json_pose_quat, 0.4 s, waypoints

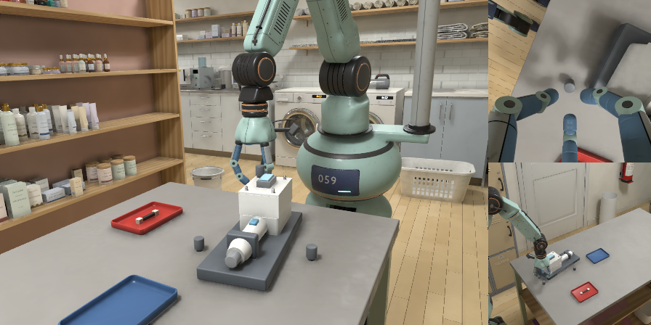R 368 -101 880, 0 0 -100, 100 -1 0, 32, tips 0 -24 147, 21 12 146, -21 12 147. Base. Camera 1119 284 1145, -84 -47 -26, -48 88 -3
{"arm": {"position": [0.368, -0.101, 0.880], "rotation": [0.001, -0.712, -0.702, 0.000], "gripper": 0.032, "thumb": [0.000, -0.024, 0.147], "index": [0.021, 0.012, 0.146], "middle": [-0.021, 0.012, 0.147]}, "base": [0.000, 0.000, 0.000]}

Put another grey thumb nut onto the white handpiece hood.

{"arm": {"position": [0.368, -0.102, 0.826], "rotation": [-0.004, -0.713, -0.701, -0.001], "middle": [-0.020, 0.013, 0.146]}}
